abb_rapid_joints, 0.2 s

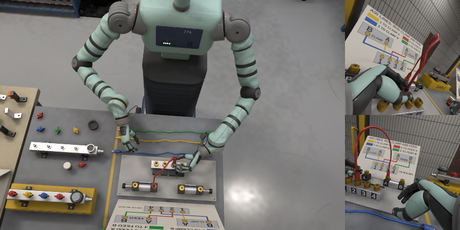R joints 17 44 -33 117 31 -56 93, 475 -150 928, 25 54 -80, 97 -20 16, 21, tips 13 23 104, 18 56 106, 3 56 105. L joints 33 30 -40 80 111 -20 20, 546 27 948, 0 -97 -24, -100 0 0, 11, tips 13 -24 105, 18 -45 106, 3 -50 105. Torso joints 320. Base. Camera 859 -43 2120, -42 4 -91, -5 100 6
T_ROB_R: MoveAbsJ [17.2,43.7,-33.1,116.6,30.6,-56.3,92.7], vmax, fine, tool0;
T_ROB_R: g_MoveTo 21.0;
T_ROB_R: Set_thumb [12.9,22.5,104.3];
T_ROB_R: Set_index [17.9,56.4,105.6];
T_ROB_R: Set_middle [3.3,56.0,105.1];
T_ROB_L: MoveAbsJ [33.2,29.5,-39.6,79.6,111.1,-19.6,19.9], vmax, fine, tool0;
T_ROB_L: g_MoveTo 10.8;
T_ROB_L: Set_thumb [12.9,-24.0,104.6];
T_ROB_L: Set_index [17.8,-44.9,105.7];
T_ROB_L: Set_middle [3.4,-49.9,105.4];
Set_torso [320.1];
Set_base [0.0,0.0,0.0];

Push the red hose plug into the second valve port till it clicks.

T_ROB_R: g_MoveTo 20.9;
T_ROB_R: Set_thumb [12.7,22.6,104.3];
T_ROB_R: Set_index [17.9,56.7,105.6];
T_ROB_R: Set_middle [3.3,56.4,105.1];
T_ROB_L: MoveAbsJ [33.2,29.6,-39.7,79.7,110.9,-19.5,20.0], vmax, fine, tool0;
T_ROB_L: g_MoveTo 0.0;
T_ROB_L: Set_thumb [13.9,-41.8,100.1];
T_ROB_L: Set_index [17.3,-38.6,102.6];
T_ROB_L: Set_middle [3.4,-46.3,103.4];
Set_base [-0.1,-0.1,0.0];
